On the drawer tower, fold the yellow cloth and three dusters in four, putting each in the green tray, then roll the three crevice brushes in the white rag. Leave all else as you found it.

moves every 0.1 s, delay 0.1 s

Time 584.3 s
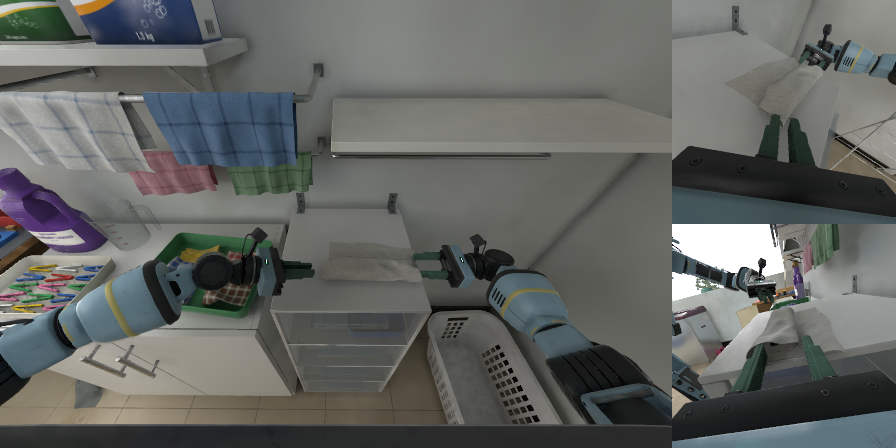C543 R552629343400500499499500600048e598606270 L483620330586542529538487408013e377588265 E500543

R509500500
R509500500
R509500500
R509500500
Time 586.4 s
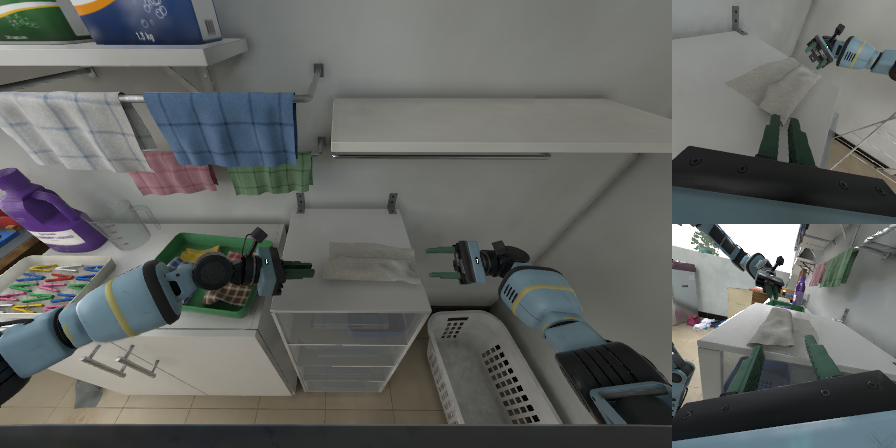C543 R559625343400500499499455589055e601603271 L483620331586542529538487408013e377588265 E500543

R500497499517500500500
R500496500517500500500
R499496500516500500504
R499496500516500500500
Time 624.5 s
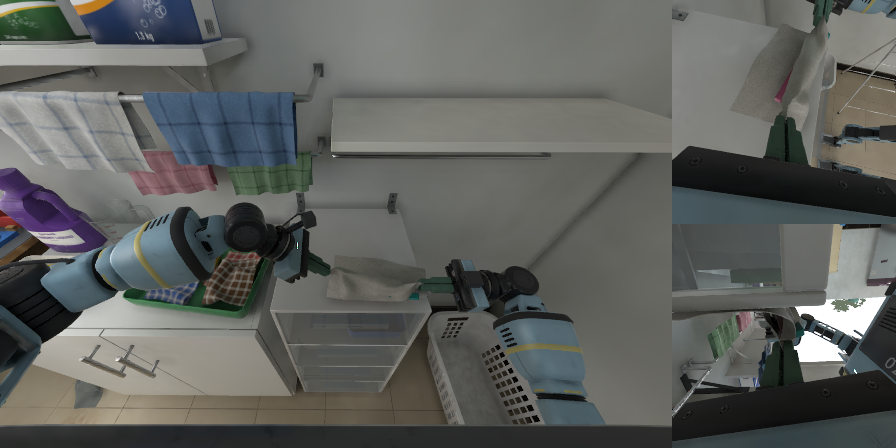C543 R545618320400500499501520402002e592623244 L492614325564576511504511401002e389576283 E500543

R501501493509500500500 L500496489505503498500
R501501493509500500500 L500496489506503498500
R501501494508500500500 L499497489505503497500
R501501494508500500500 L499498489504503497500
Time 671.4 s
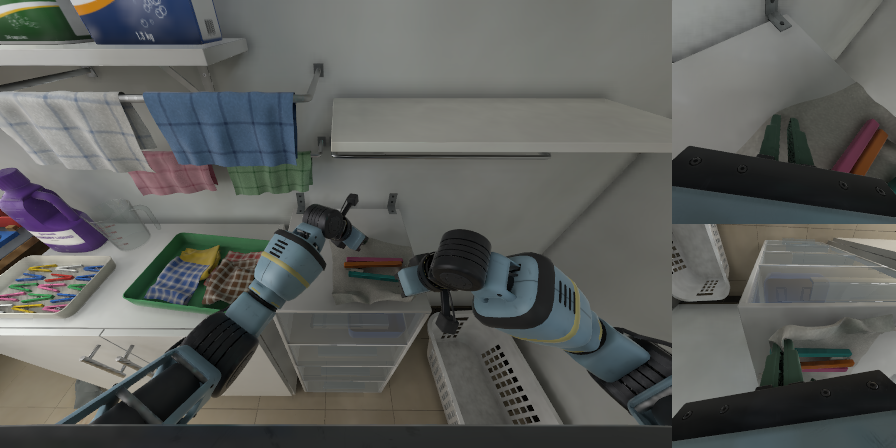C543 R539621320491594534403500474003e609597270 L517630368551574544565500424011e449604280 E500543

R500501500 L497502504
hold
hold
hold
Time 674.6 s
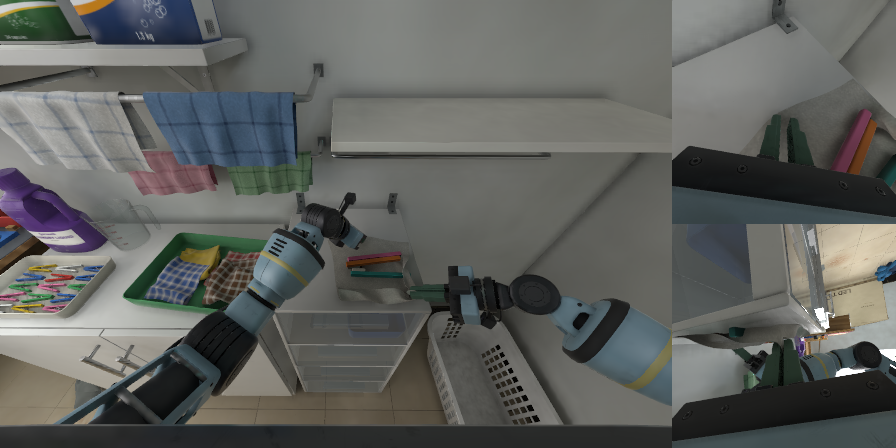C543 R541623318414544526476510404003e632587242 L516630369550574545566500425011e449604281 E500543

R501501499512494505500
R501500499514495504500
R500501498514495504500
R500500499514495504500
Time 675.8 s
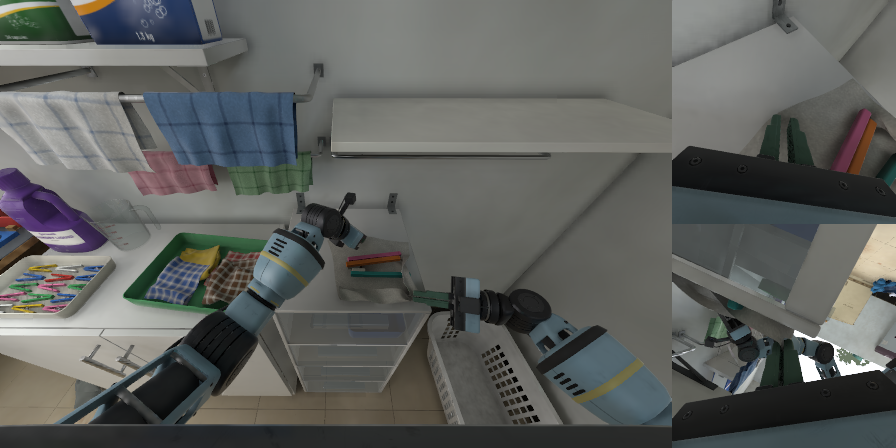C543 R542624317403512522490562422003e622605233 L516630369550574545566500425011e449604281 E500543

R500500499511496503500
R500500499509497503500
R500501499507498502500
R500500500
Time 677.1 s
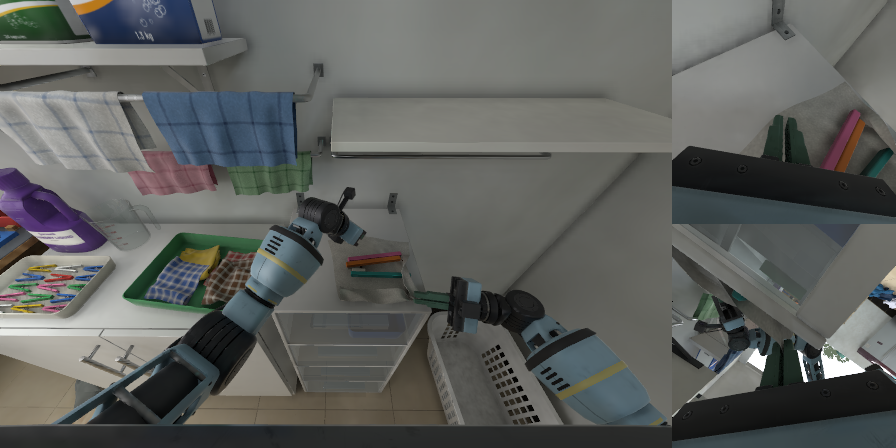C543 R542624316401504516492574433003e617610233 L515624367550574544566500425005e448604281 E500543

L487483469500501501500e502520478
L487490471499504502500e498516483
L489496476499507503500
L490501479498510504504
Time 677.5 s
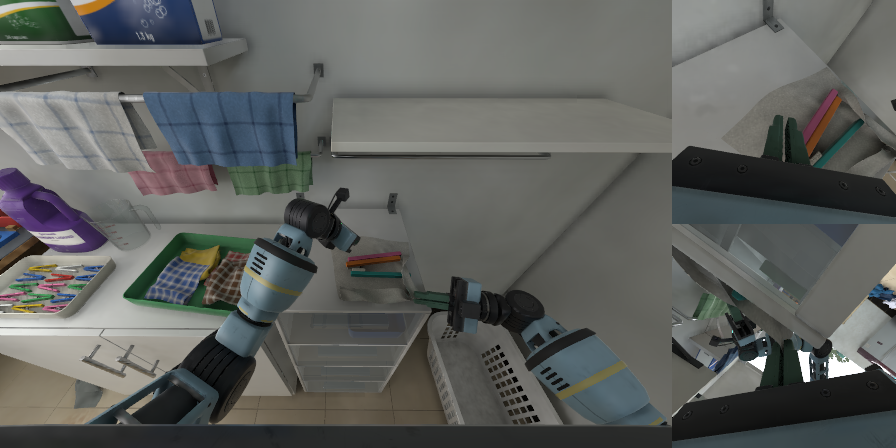C543 R542624316401504516492574433003e617610234 L509618355551575542564500423005e448611273 E500543

L492501480497512504504
L493501481497512504500
L493501483498512505491
L493502483498512505500
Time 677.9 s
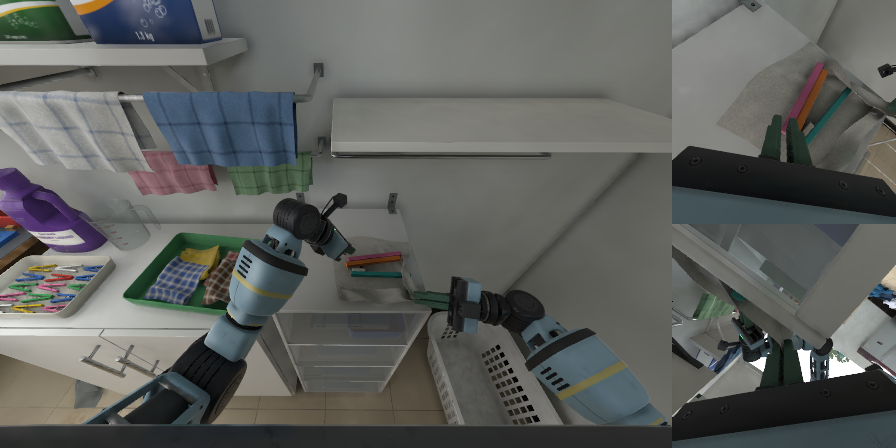C543 R542624316401504516492574433003e617610234 L506618347552579531550501413006e444613272 E500543

L494502484497512504500
L495503484497512504500
L495503484498512505500
L495503484498512505500
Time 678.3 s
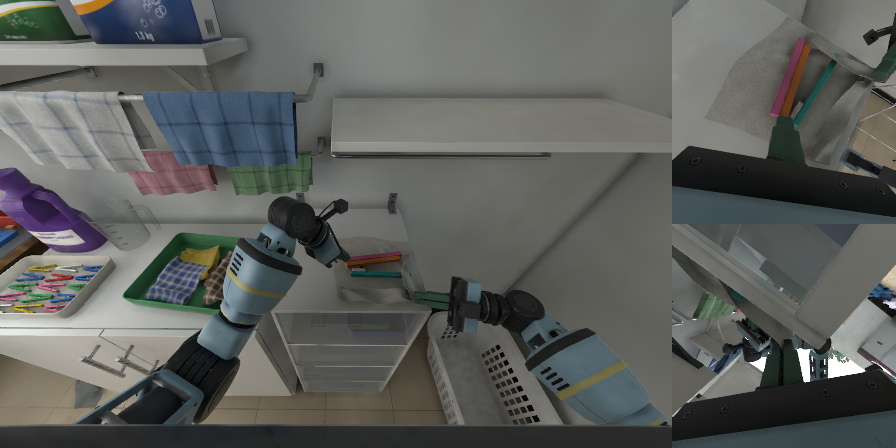C543 R542624316401504516492574433003e617610234 L503620340551584519534501406000e441613273 E500543

L496504484498512504500
L497509485498509503500
L497515486e492506493
L498518488499501501500
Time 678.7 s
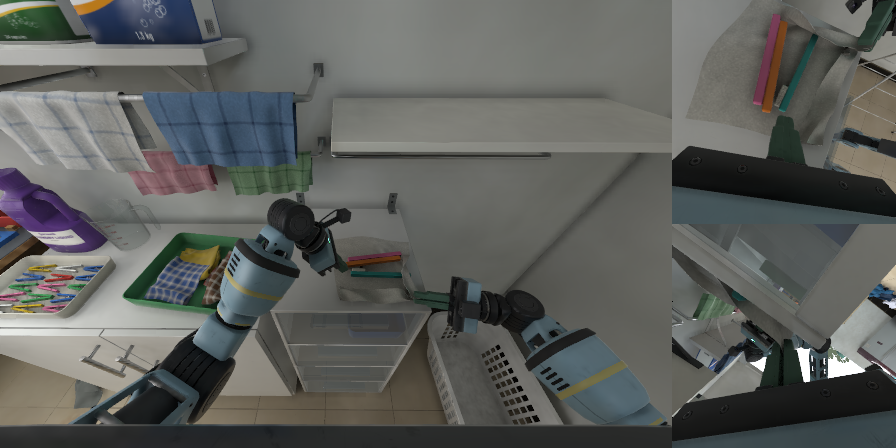C543 R542624316401504516492574433003e617610234 L502622333549587510520500402000e439613273 E500543

L499517491
L500511496
hold
hold
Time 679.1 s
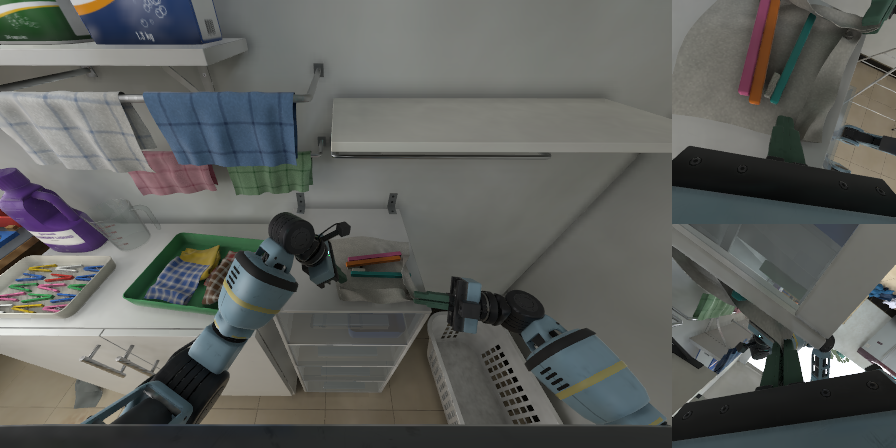C543 R542624316401504516492574433003e617610234 L502628330548587509519500402000e436616269 E500543

hold
L501502499
L503504499
L504505497
L504504495
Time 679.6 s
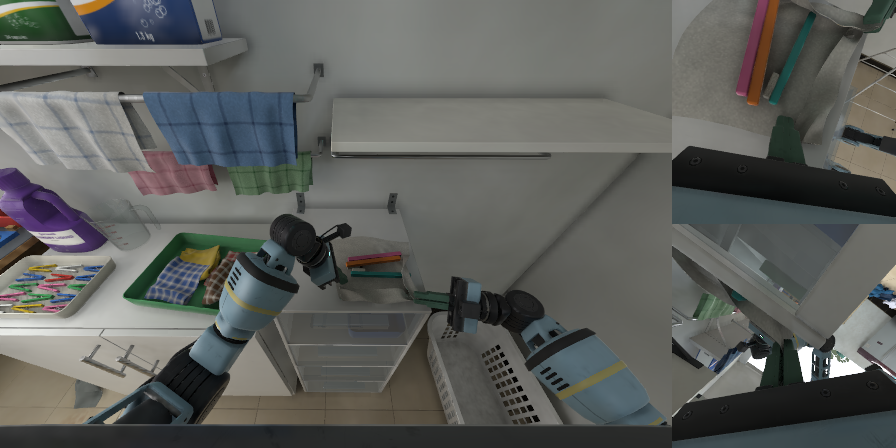C543 R542624316401504516492574433003e617610234 L502629330548587509519500402000e437616269 E500543

L502503492
L500501490
L499500489
L500500488
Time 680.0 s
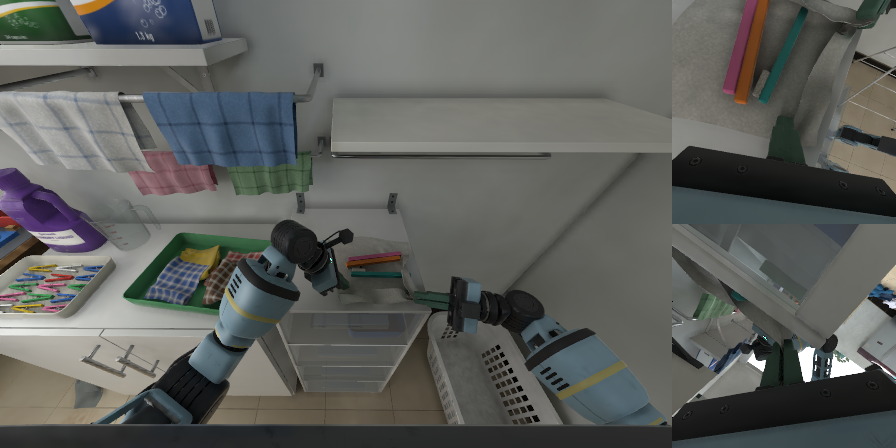C543 R542624316401504516492574433003e617610234 L503630326548587509519500402000e437618267 E500543

L500501488
L500500488500501500500
L499500488
L499500489
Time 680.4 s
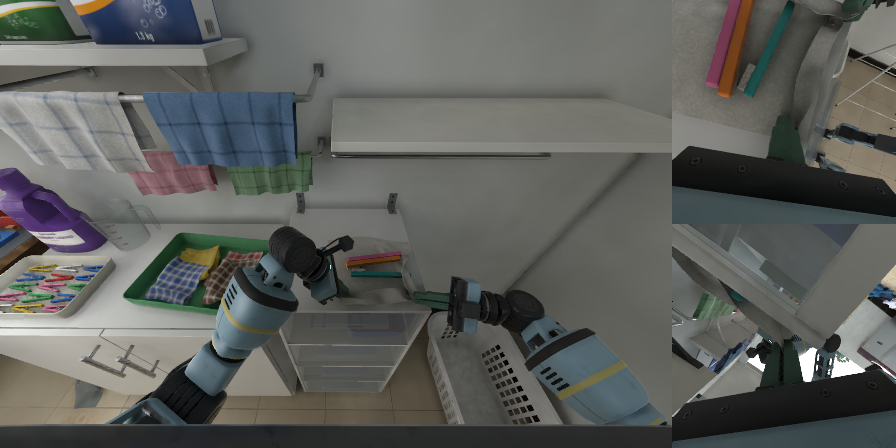C543 R542624316401504516492574433003e617610234 L503630321548587509519500402000e436620264 E500543

L499500490
L499500490
L499500492
L499500494
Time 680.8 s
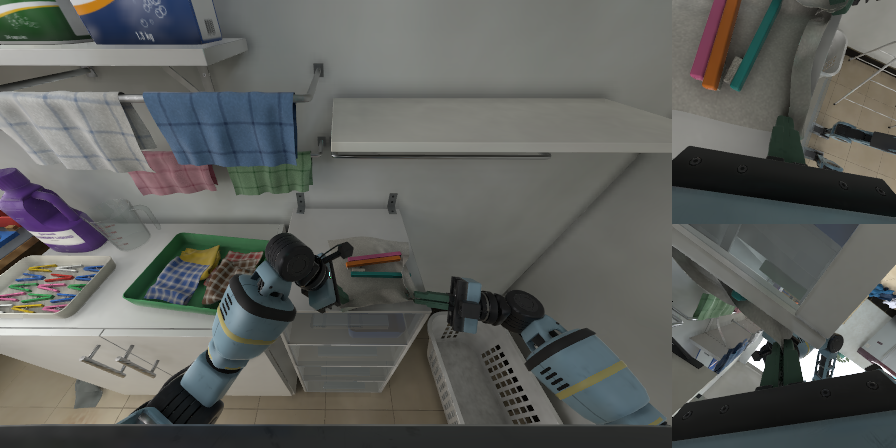C543 R542624316401504516492574433003e617610234 L503630317548587509519500402000e435622261 E500543

hold
hold
hold
L500500498
R501501499 L499500495
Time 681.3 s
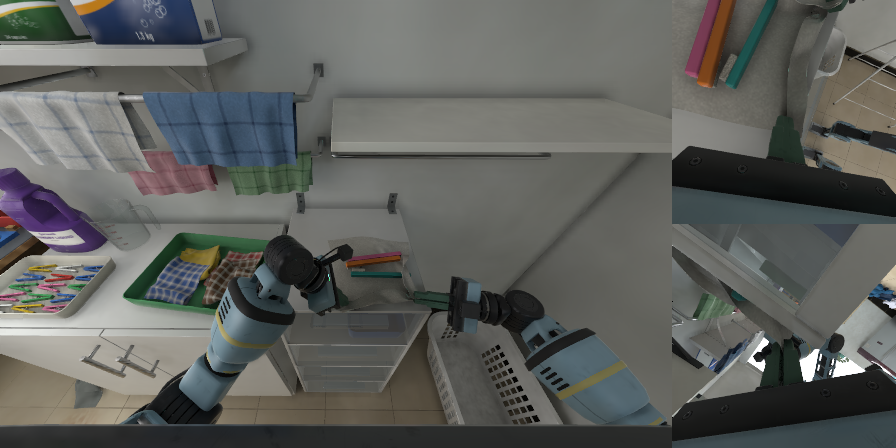C543 R542624316401504516492574433003e617610234 L502630316548587509519500402000e435622260 E500543

R502501497 L499501492
R502501496 L499501491
R502501496 L499500490
R502502496 L499501489
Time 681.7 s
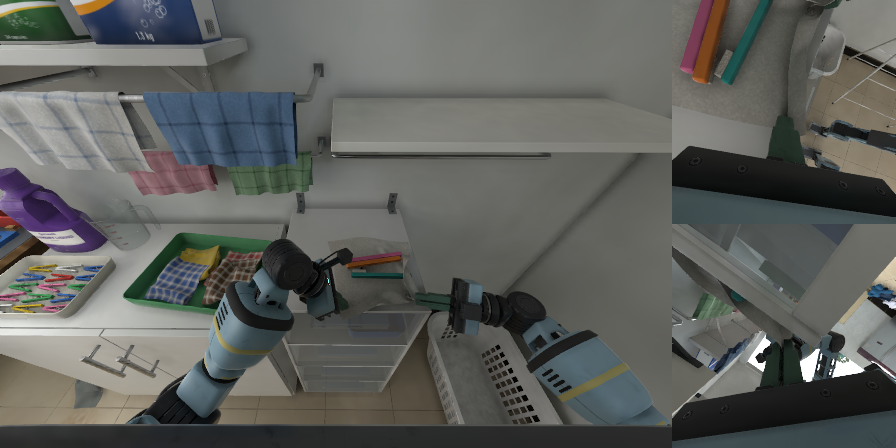C543 R543624315401504516492574433003e617610233 L502630313548587509519500402000e434623258 E500543

R502502496 L499501489
R502502496 L499501489e495503494
R502501496 L499501489e494503494
R502501497 L498501490
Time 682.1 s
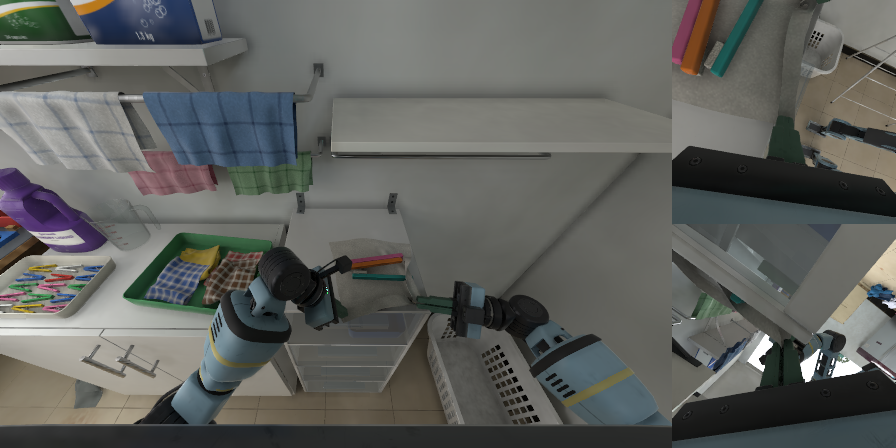C543 R544625313401504516492574433003e617610231 L502630308548587509519500402000e433625255 E500543

R502501498 L498500492
R501501498 L499501495
L500501497
L500500499
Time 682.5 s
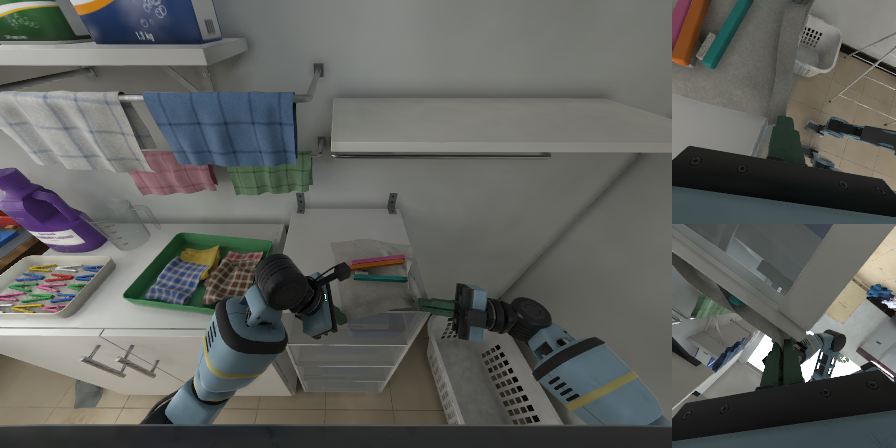C543 R545625312401504516492574433003e618610230 L501631305548587509519500402000e432626252 E500543

hold
hold
R500500500500500500510 L500501498
R500500500500500500508 L500502495
L500503493
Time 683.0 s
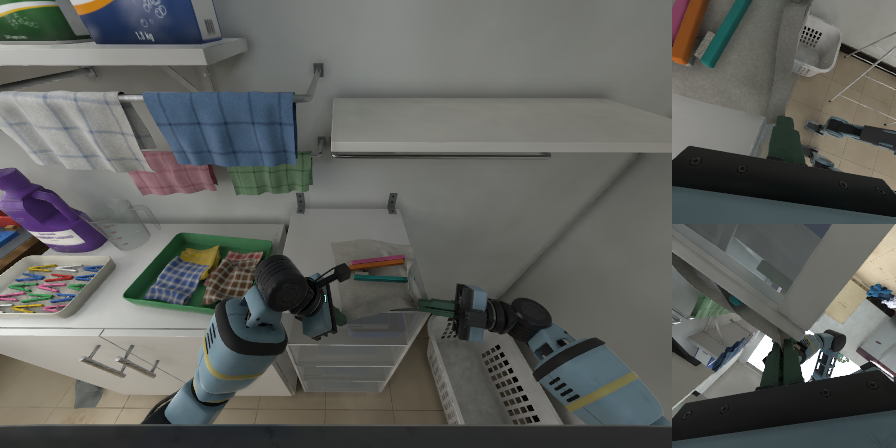C543 R545625312401504516492574433003e618610230 L501631304548587509519500402000e432626252 E500543

R500500500500500500507 L500503491
L500502489
R500499500500500500508 L499501489
L498501490
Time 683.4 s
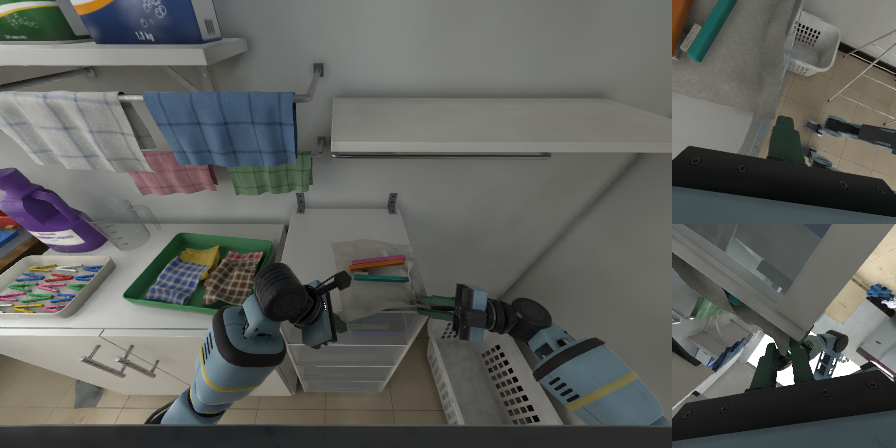C543 R545625312401504516492574433018e618610230 L501632300548587509519500402000e431627249 E500543

R502499499 L498500492
R505499498 L498499494
R508499497 L498497496
R511500496 L498495497
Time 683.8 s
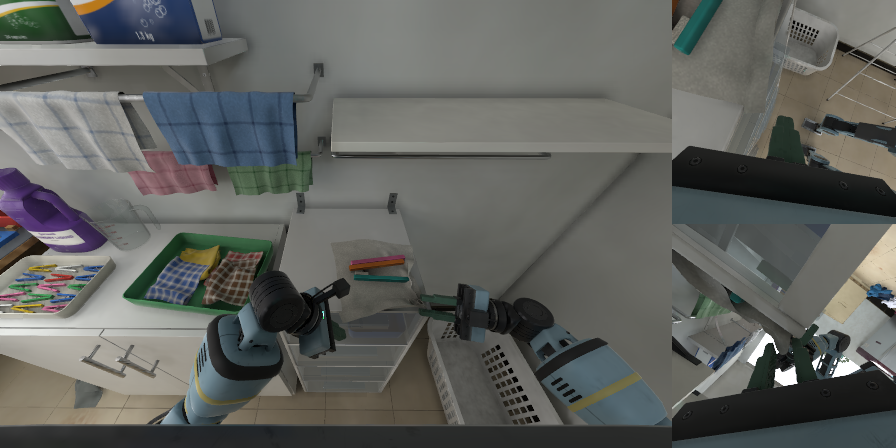C543 R546625312401504516492574433022e618609229 L500632297548587509519500402000e430628246 E500543

R514500496 L498493498
R514500497 L498493499
R513500496 L498493500
R512499496e506494496 L497492501
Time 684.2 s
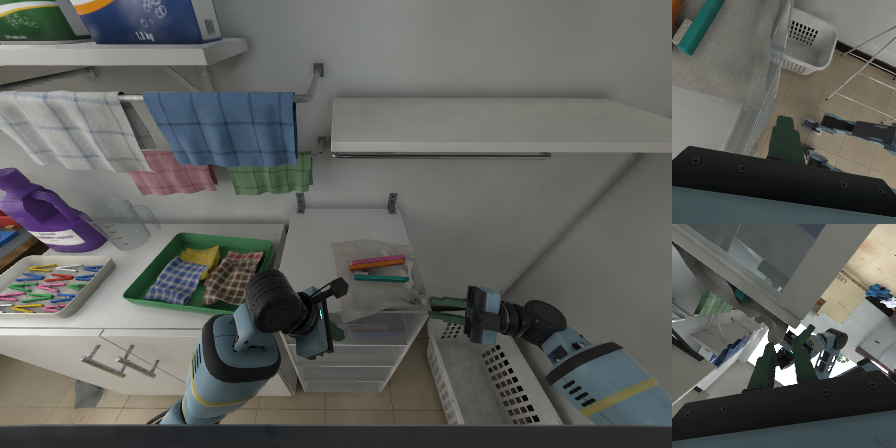C543 R551625310401504516492574433022e620608227 L499629296548587509519500402000e430628247 E500543

R511499497e506494497 L497491502
R511499497e503497496 L497490503
R511499497e500500495 L498489504
R510499497e499502495 L498489504
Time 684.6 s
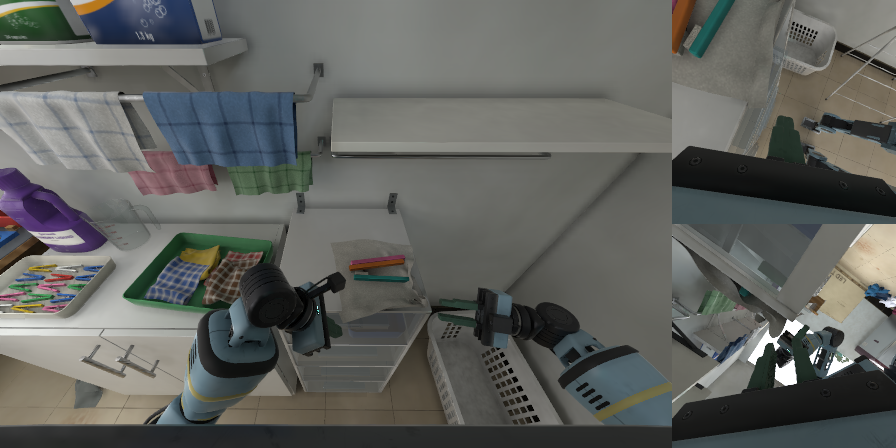C543 R556624309401504516492574433022e622606226 L498626296548587509519500402000e431627249 E500543

R509499497e498502495 L498490504
R507499498 L498492504
R505498499 L498493504
R503500499
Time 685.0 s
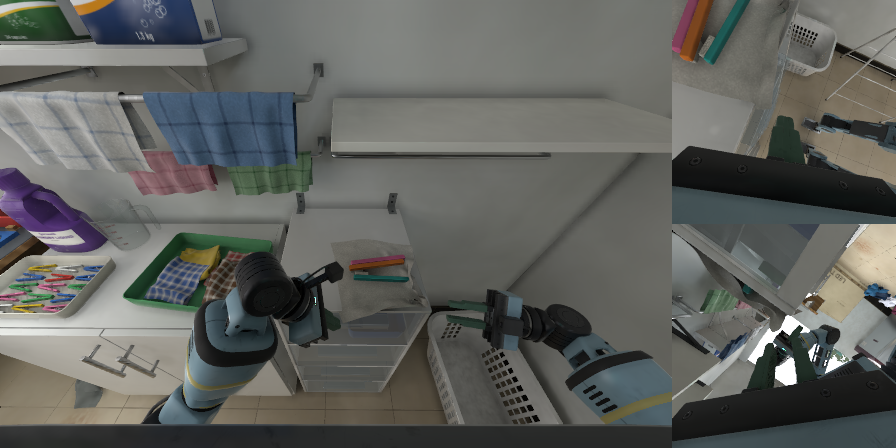C543 R560624308401504516492574433022e622606224 L497621298548587509519500402000e432626252 E500543

hold
R500500500 L500500500
hold
L501499501500500500510
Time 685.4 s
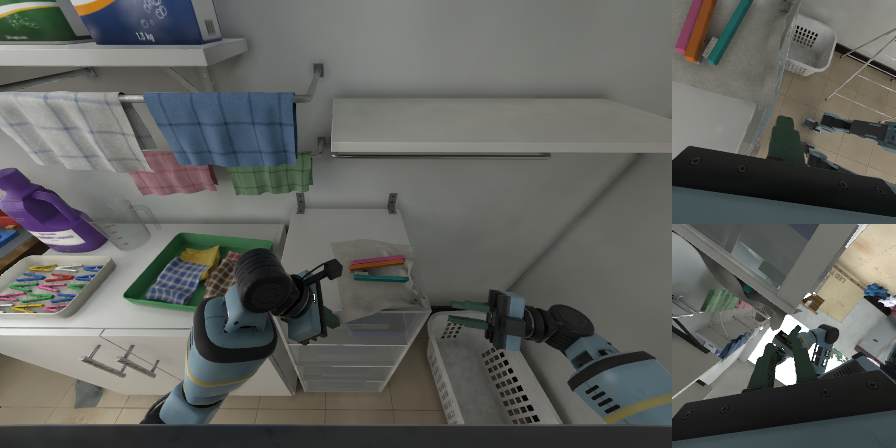C543 R561624308401504516492574433022e622606224 L497621299548587509519500402000e432625253 E500543

L503497506500501501507
L506494511500503502504
L511492517500505503500
L514491522500506503508
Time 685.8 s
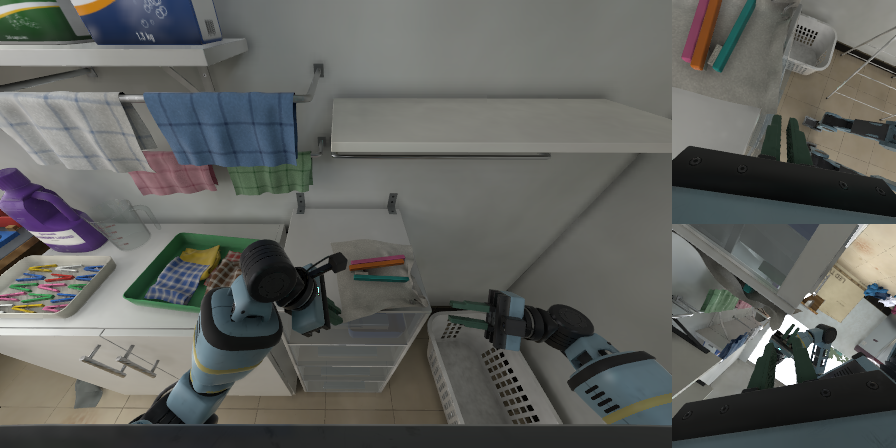C543 R561624308401504516492574433022e622606224 L499619302547588508516500401010e434624256 E500543

L516492525500506503500
L518494526500507504507
L519496525500507505500e510477531
L519497524500507504506e503474532
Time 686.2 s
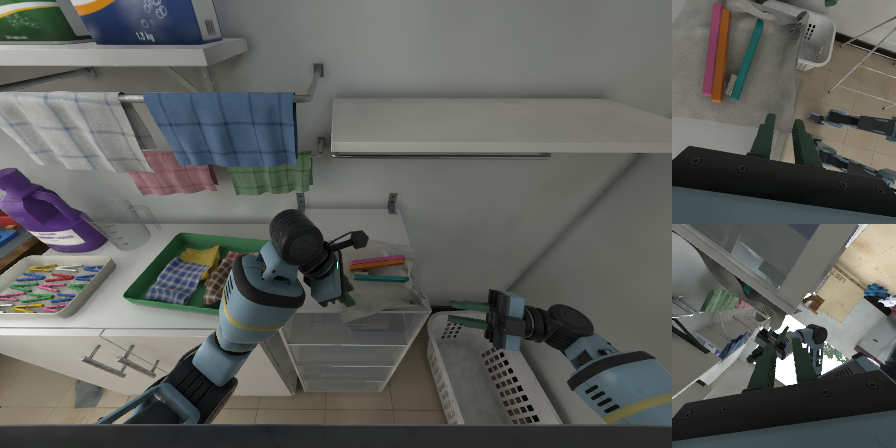C543 R561624308401504516492574433022e622606224 L506616313542591503506500400024e440617268 E500543

L519499524500506503500e506476527
L519500523500505503500
L520504521
L521508521
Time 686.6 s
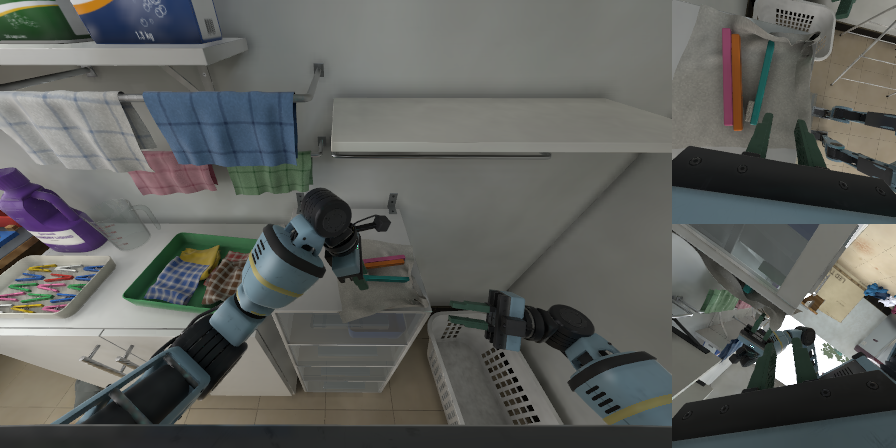C543 R561624307401504516492574433022e622606223 L514616323537593499497500400030e444606280 E500543

L520512519
L518513517
L515513512
L511510509
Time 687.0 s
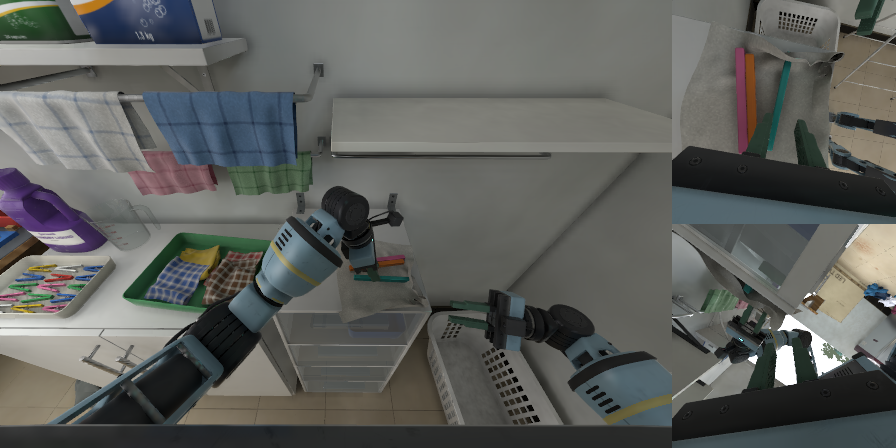C543 R561623307401504516492574433022e622606223 L522621331537593498497499400030e451601283 E500543

L506505505
hold
hold
hold
L500505500
